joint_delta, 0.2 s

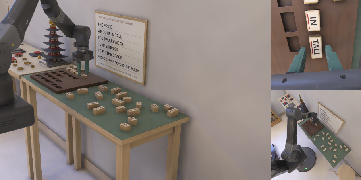R joints -30 59 68 0 54 -60, 614 249 785, 0 0 -100, 100 0 0, 38. Torso joints 419. Base. Camera -294 -1294 1324, 60 72 -34, 77 -63 3

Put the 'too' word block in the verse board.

R523464545500492532500 B500500500
